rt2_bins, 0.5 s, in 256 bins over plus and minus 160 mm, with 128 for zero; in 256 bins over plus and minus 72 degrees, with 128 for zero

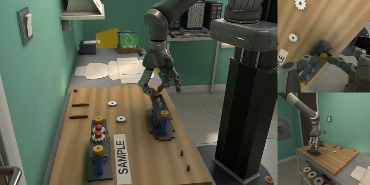R 484 -4 117, 0 0 -100, -99 -15 0, 20, tips 0 -23 158, 30 94 176, 0 20 160, -30 94 176. Base. Camera 1016 761 555, -46 -78 -43, -86 51 0

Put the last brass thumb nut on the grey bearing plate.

0 128 127 130 128 128 130 216 128 120 131 128 128 128 128 139 133 128 128 128 128 128 128
